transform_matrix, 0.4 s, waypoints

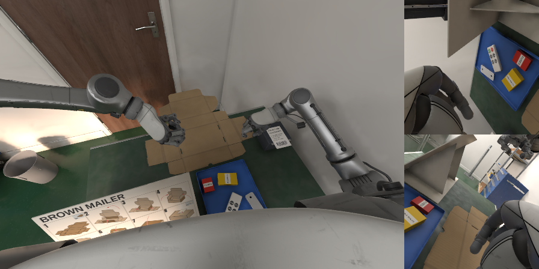R 462 -272 129, -2 26 -97, -8 96 26, 16, tips 16 27 123, 18 72 124, 6 47 80, -11 43 71. L 432 12 291, 38 -73 -57, 93 27 26, 16, tips 16 -27 123, 18 -72 124, 7 -47 80, -11 -43 71. Base. Head -9 57. Camera 124 -11 728, 53 -8 -84, -15 -99 0
right matrix: -0.997 -0.081 -0.022 0.462 -0.084 0.962 0.261 -0.272 0.000 0.262 -0.965 0.129; gripper: 0.016; thumb: 0.016 0.027 0.123; index: 0.018 0.072 0.124; middle: 0.006 0.047 0.080; ring: -0.011 0.043 0.071
left matrix: 0.035 0.925 0.378 0.432 0.632 0.273 -0.726 0.012 -0.774 0.264 -0.575 0.291; gripper: 0.016; thumb: 0.016 -0.027 0.123; index: 0.018 -0.072 0.124; middle: 0.007 -0.047 0.080; ring: -0.011 -0.043 0.071
base: 0.000 0.000 0.000
head: -0.150 1.001

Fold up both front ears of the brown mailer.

right matrix: -0.989 -0.141 -0.036 0.469 -0.146 0.958 0.247 -0.279 -0.001 0.250 -0.968 0.094; gripper: 0.007; thumb: 0.017 0.033 0.122; index: 0.018 0.067 0.122
left matrix: -0.271 0.873 0.407 0.428 0.615 0.482 -0.624 0.029 -0.741 0.081 -0.667 0.257; gripper: 0.008; thumb: 0.017 -0.033 0.121; index: 0.018 -0.067 0.122; middle: 0.007 -0.047 0.079
head: -0.152 1.001
